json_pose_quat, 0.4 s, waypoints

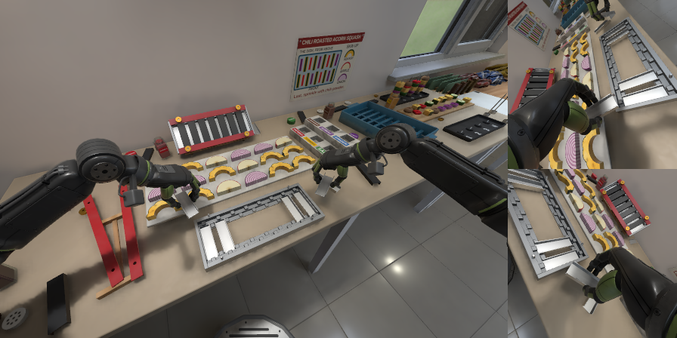R 501 -233 73, -1 -1 -100, 53 85 -1, 27, tips 15 25 124, 24 68 125, 6 67 125, -10 42 56, -22 42 51. L 412 191 94, 0 1 -100, -63 77 1, 27, tips 15 -25 124, 23 -66 125, 6 -67 125, -10 -43 56, -22 -42 51. Base. Head 0 44. Camera 104 0 514, 72 0 -70, 0 -100 0
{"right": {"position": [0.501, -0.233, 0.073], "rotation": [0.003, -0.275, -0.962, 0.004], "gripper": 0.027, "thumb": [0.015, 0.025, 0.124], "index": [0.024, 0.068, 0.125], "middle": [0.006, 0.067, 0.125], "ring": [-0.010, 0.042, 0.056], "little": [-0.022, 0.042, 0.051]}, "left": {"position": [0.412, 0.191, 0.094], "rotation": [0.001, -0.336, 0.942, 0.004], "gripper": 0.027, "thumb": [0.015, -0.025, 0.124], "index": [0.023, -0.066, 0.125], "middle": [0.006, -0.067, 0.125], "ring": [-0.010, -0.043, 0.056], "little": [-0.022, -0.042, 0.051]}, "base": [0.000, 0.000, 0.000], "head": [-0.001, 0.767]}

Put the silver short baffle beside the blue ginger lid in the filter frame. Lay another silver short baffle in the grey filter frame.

{"right": {"position": [0.461, -0.156, 0.072], "rotation": [0.006, -0.023, -1.000, 0.003], "gripper": 0.012, "thumb": [0.015, 0.038, 0.121], "index": [0.023, 0.062, 0.124], "middle": [0.006, 0.061, 0.123], "ring": [-0.011, 0.043, 0.055]}, "left": {"position": [0.387, 0.125, 0.083], "rotation": [-0.001, -0.255, 0.967, 0.002], "gripper": 0.012, "thumb": [0.016, -0.038, 0.121], "index": [0.022, -0.059, 0.123], "middle": [0.006, -0.060, 0.123], "little": [-0.021, -0.042, 0.051]}}
